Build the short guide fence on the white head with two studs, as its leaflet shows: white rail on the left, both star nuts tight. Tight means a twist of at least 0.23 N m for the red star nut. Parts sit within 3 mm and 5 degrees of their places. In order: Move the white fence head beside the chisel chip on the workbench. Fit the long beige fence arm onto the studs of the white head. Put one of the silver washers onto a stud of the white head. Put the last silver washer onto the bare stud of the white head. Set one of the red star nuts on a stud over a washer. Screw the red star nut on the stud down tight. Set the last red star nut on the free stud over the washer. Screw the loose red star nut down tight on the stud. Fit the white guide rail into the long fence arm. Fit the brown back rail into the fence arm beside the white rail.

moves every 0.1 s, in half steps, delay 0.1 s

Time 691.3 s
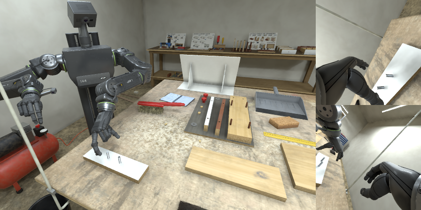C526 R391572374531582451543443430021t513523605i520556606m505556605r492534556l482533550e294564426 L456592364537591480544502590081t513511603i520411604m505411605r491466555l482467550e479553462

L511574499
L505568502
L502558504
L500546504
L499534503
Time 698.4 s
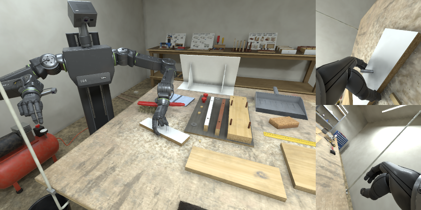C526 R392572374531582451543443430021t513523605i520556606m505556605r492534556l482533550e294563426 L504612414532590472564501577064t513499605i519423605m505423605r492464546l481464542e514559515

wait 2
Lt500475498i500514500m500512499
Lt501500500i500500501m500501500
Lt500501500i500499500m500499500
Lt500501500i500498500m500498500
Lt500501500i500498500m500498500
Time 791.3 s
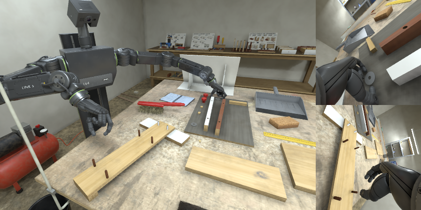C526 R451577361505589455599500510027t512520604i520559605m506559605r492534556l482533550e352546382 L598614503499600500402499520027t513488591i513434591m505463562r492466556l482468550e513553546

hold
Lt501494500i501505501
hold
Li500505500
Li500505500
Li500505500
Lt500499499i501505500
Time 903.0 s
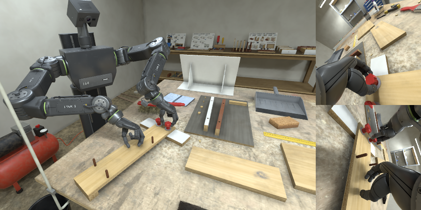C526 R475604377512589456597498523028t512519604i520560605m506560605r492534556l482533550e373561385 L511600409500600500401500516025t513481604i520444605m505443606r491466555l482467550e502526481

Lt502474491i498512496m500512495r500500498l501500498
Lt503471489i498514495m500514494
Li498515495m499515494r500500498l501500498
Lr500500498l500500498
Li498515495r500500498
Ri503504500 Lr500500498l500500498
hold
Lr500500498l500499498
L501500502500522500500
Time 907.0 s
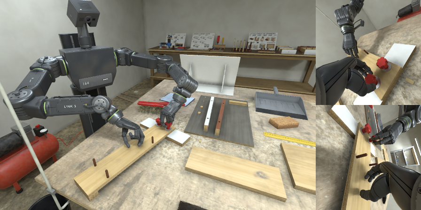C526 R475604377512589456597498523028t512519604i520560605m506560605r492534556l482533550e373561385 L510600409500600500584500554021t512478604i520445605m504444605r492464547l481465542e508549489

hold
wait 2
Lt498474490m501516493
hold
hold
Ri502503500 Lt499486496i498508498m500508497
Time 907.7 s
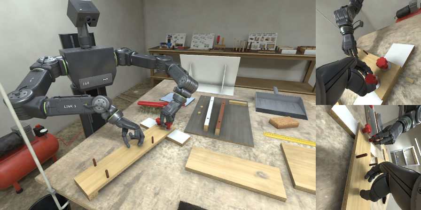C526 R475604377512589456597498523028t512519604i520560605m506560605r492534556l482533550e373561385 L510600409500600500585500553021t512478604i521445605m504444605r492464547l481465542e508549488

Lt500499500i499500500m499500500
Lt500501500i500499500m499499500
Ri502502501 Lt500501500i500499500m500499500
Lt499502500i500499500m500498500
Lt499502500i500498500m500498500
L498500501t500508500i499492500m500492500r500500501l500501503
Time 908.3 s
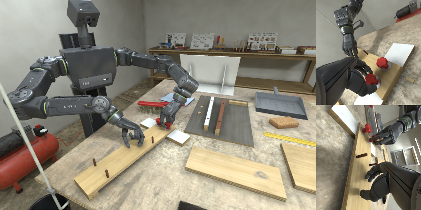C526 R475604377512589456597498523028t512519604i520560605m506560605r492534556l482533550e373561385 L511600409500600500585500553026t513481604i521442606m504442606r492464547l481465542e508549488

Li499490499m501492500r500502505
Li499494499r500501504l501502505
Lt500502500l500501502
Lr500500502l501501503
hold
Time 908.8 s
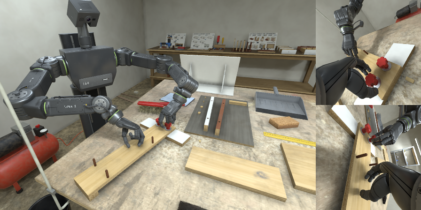C526 R475604377512589456597498523028t512519604i520560605m506560605r492534556l482533550e373561385 L511600409500600500585500553043t512488604i520433605m505433606r492465552l482467547e508549488

Lr500500502
Ri502502502 Lr500500502l500500502
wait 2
Ri503503501 Lr500501501
hold
Lr500500501
Ri503504500 L499500498
L499500498502492499500e501492497
L499500498502460499500e517486534
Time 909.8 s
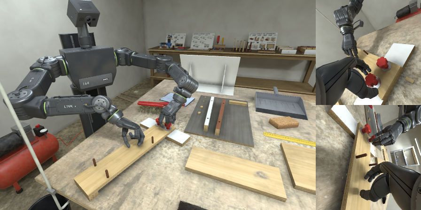C526 R475604377512589456597498523028t512519604i520559606m506560605r492534556l482533550e373561385 L511600409500600500585500553043t512488604i520433605m505433606r492466556l482467550e508549488

L500498500502422499500
L500498500500394500500
L498498501498382501500e526448572
L497498499496382502500
Ri502503500 L496498500496386500500
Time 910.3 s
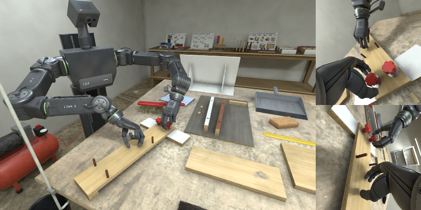C526 R475604377512589456597498523028t512519604i520560605m506560605r492534556l482533550e373561385 L511600409501600502553497585043t512488604i520433605m505433606r492466556l482467550e513543499

L496498500496388500500e495440504
Ri502503501 L496498500496388500500
L499496498497384499500
L501496497497380499500
L503496496498378496500e474490437
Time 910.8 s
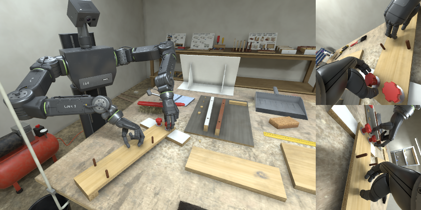C526 R475604377512589456597498523028t512519604i520560605m506560605r492534556l482533550e373561385 L510600409499600502463498593043t512488604i520433605m505433606r492466556l482467550e512532501

Ri502503501 L501498497498378496500e463486420
L501496497500406496500
L500496500500446496500
L501498502501478497500
hold
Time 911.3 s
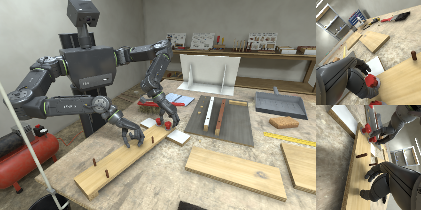C526 R475604377512589456597498523028t512519604i520560605m506560605r492534556l482533550e373561385 L511600408500600500410500543043t512488604i520433605m505433606r492466556l482467550e507530488

hold
hold
Lt500496500i500503500m500505499
Lt500495500i500504500m500506499
Lt500495500i500504501m500506500
Lt500496500i500504500m501505500
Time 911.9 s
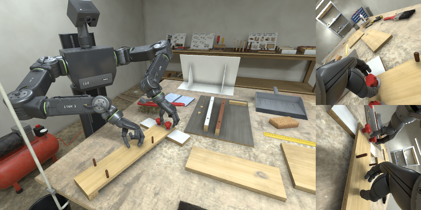C526 R475604377512589456597498523028t512519604i520560605m506560605r492534556l482533550e373561385 L511600408500600500409500541037t512486604i520435605m505437605r492466556l482467550e506530488

Lt500496500i500505500m501505500
Lt500496500i500505500m500505500
Lt500496500i500504500m500505500
Lt500501500i500505500m500501500
Lt500501500i500505500
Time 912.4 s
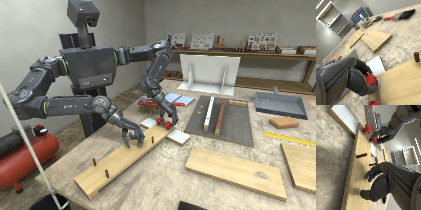C526 R475604377512589456597498523028t512519604i520560605m506560605r492534556l482533550e373561385 L511600408500600500409500541026t513481605i520442605m505443606r492466556l482467550e506530488

Lt500496499i500501500m500503499
Lt501484496i499506498m499508497r500500498l500500499
Lt502476493i498510496m499511495l501500498
Lt502478494m499511496r500500497
Ll501500498
Lm500511496r500500498l500500498
Lt502478493i499510497r500500498l500500498
Li499511497m500512495r500500498l500500498
Lt502477492r500500498
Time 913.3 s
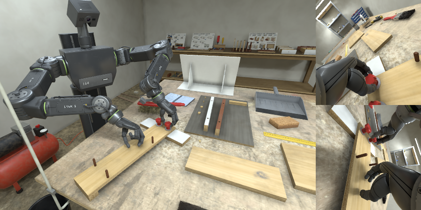C526 R475604377512589456597498523028t512519604i520560605m506560605r492534556l482533550e373561385 L511600408500600500409500541022t512479604i520444605m505444605r492466551l482467546e506530488

Lt502476492r500500498l500499498
Ri502502502 L500500500500524500500m499513495r500500498
L500500500500556500500r500499498l500499498e518498536
L498500501500584500500
Ri502503501 L498500501500598500500t502474490i498513496m500513494l500499499
Ri502504500 L498500501500604500500t502471489i498514496m500514494r499499499e522504554
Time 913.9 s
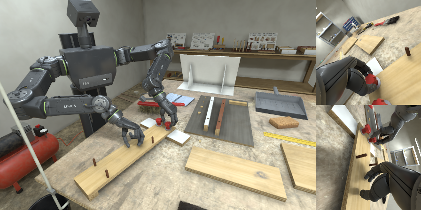C526 R475604378512589456597498523028t512519604i520559606m506560605r492534556l482533550e373561385 L511600408500600501422500563022t513479604i520444605m505445605r492466548l482466543e509529492

Ri502505500 L498500501498604501500t501472489i498514495
L498500501498604501500
Ri502504500 L500500500498602501500r500499499
L500500500496594502500
L500498500496580502500
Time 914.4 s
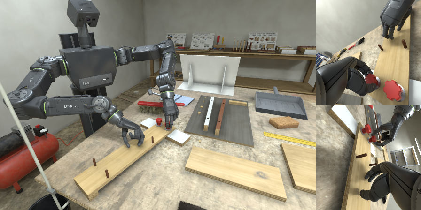C526 R475604378512589456597498523028t512519604i520560605m506560605r492534556l482533550e373561385 L510600408501600502487498599022t513479604i520444605m506445605r491465547l482465543e513532502

L500498500496570502500
L500500500499566503500
Ri503503501 L500500500499564503500
L500498500499564503500
L498498501498550501500
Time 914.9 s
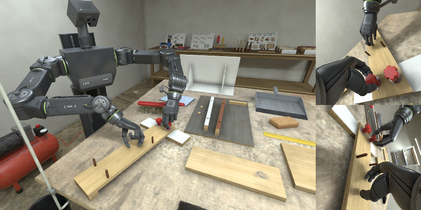C526 R475604377512589456597498523029t512519604i520560605m506560605r492534556l482533550e373561385 L511600409500600501540499592022t514479604i520444605m506445605r491464547l482465543e513542501

hold
hold
Lt499473490i499514496
Lt498480494i499510498m499511496
Ri502503502
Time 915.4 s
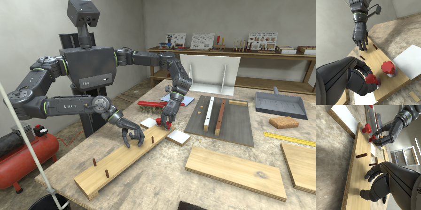C526 R475604377512589456597498523028t512519604i520560605m506560605r492534556l482533550e373561385 L510600409500600500559500581022t514479604i520444605m506445605r491464547l482465543e512546498

Li498509497
hold
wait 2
Ri502503500 L500500500500518500500e494500478
L500500500500536500500
L500500500500550500500t499478493i498510497m500512495
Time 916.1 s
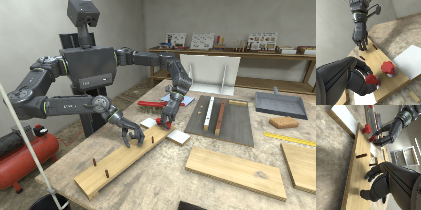C526 R475604378512589456597498523028t512519604i520559606m506560605r492534556l482533550e373561385 L510600409500600500560500580022t513479605i520444605m505445606r491464547l482465543e512546497

L500500500500554500500t499476491i498512496m499513494
L500500500500556500500t500473490i498513496m499515493
L500498500500554500500t500472489i498514496
L499498498500538500500
hold
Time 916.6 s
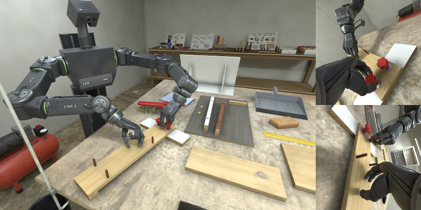C526 R475604377512589456597498523028t512519604i520560605m506560605r492534556l482533550e373561385 L511600409500600500586500552022t513478604i520444605m505445605r491464547l482465543e507548487

hold
hold
Ri503503501
hold
hold
Lt498473489
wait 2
Lt498486496i499507498m500508497
Lt501500500i500501500m500501500
Lt500501500i500499500m500499500
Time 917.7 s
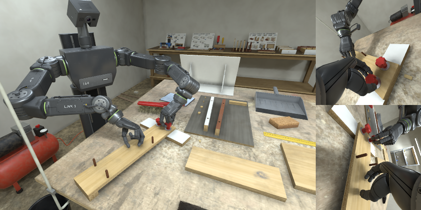C526 R475604377512589456597498523028t512519604i520560605m506560605r492534556l482533550e373561385 L510600409500600500590500544022t514479604i520444605m505445605r491464547l482465543e506549484

Lt499501500i500498500m500498500
L498500501t499501500i500498500m500498500
Lt499502500i500498500m500497500
Ri502503500 Lt499507500i499493500m500492500r500501503l500500501
Lt499507500i499493500m500492500l500502505
Lt499505500r500501506l500501503
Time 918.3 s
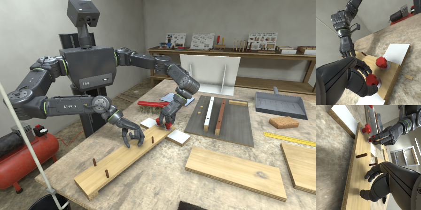C526 R475604377512589456597498523028t512519604i520560605m506560605r492534556l482533550e373561385 L510600409500600500590500544036t514485605i520437606m505437606r492465548l482465544e506549484

Lr500501504
Ri502502501 Lt499500500r500500503l500500501
Lr500500502
hold
Ll501500501
Lr500500501l501500501
Ri502502502 Ll500500501
Ll500500501
Ll500500501
hold
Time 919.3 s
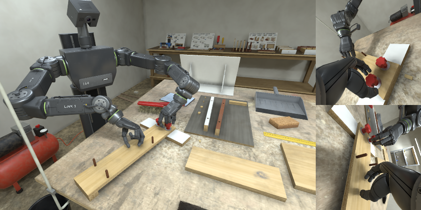C526 R475604378512589456597498523028t512519604i520559606m506560605r492534556l482533550e373561385 L510600409500600500590500544042t512488605i520434606m505434606r492466555l482467549e506549484

L500500500l500500501
L501500502500494500500
L501500502501460497500e524490540
Ri502503500 L500500500501420497500
L500498500499390498500e545466596
L498498501498378501500
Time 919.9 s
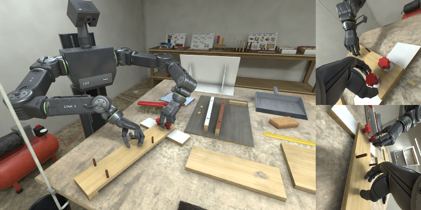C526 R475604377512589456597498523028t512519604i520559606m506560605r492534556l482533550e373561385 L511600409502600502574498567042t512488605i520434606m505434606r492466555l482467550e509547490

L496498502496378502500
L496498500495382503500e506420535
L496498500495386503500e496426511
L496498500496390502500e491448491
L497498499497388499500
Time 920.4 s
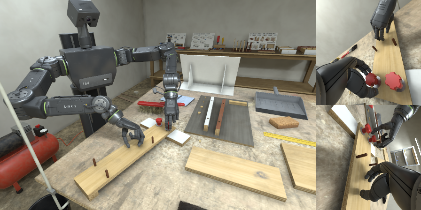C526 R475604377512589456597498523028t512519604i520560605m506560605r492534556l482533550e373561385 L511600409500600502495498600042t512488605i520434606m505434606r492466555l482467550e513534502

L499498498497382499500
L501496497496376497500
L501498497498374496500e467492425
L501498497498396496500e464486426
L499498498500434496500
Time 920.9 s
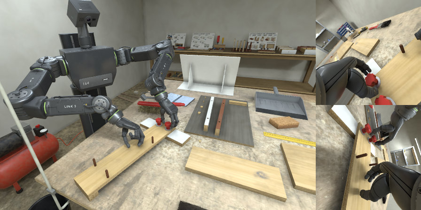C526 R475604377512589456597498523028t512519604i520560605m506560605r492534556l482533550e373561385 L511600409499600500420499561042t512488605i520434606m505434606r492466555l482467550e510530494

L498498501501470497500
hold
hold
L500500500
Lt500497500i500503500m500504500
Lt500495500i500505500m500506500
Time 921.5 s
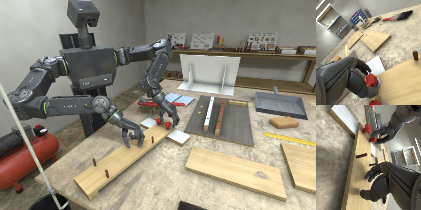C526 R475604377512589456597498523028t512519604i520560605m506560605r492534556l482533550e373561385 L511600409500600500410500543042t512488605i520434606m505434606r492466555l482467550e506528488

Lt500495500i500506500m500506500
Lt500495500i500506500m500506500
Lt500495500i500506500m500506500
Lt500495500i500506500m500506500
Lt500498500i500506500
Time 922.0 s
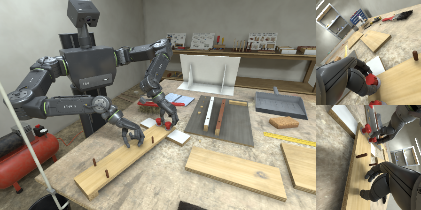C526 R475604377512589456597498523028t512519604i520560605m506560605r492534556l482533550e373561385 L511600408500600500410500543027t512482605i520442606m505443606r492466555l482467550e506528488

Lt501493498i500504499m500504498
Lt502481495i499509497m500509496r500500498l501500498
Lt503471490i498514495m500513494
Lt503470488i498515494m500514493r500500498
Lt503470488i498516494m499516493r500500498l500500498
Ri503502501 Lr500500498
Lr500500498l500500498
Lr500500498l500499498
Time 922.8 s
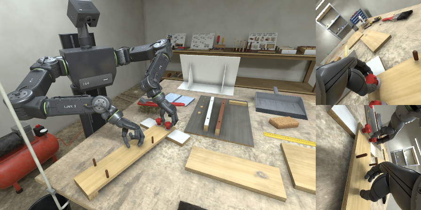C526 R475604377512589456597498523028t512519604i520560605m506560605r492534556l482533550e373561385 L511600408500600500410500543022t513479604i521445605m505445605r492466552l482467546e506528488

hold
Lr500500498l500499498
L500498500500522500500
Ri502503501 L498500501500558500500
L498500501500592500500r500499498l500499499e528500562
L499500503500612500500t502473490i497513496m501514494
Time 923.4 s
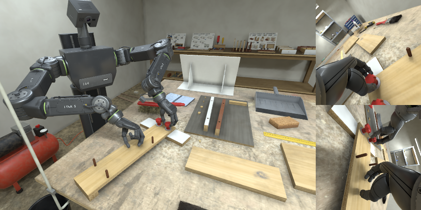C526 R475604377512589456597498523028t512519604i520560605m506560605r492534556l482533550e373561385 L511600408500600501420500560020t514478604i521446605m504445605r492466549l482465544e507529490

Ri502502501 L500498500498608501500t501471488i497515495m501515493
L500498500498592501500r500499499
L500498500498576501500t499472489
Ri502503501 L500498500498568501500t497472489m499515494
L498498501498564501500
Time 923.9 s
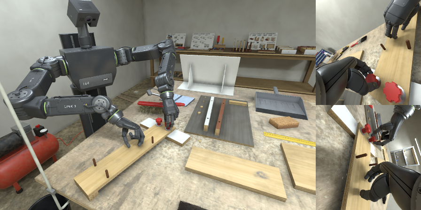C526 R475604377512589456597498523028t512519604i520559606m506560605r492534556l482533550e373561385 L511600409500600501477499597019t518478604i521446605m505446605r492464547l482464543e512530501

L498498501498564501500
L498498501498552501500e505534502
L498498501498534501500t493472489
Ri502504501
Lt490473489
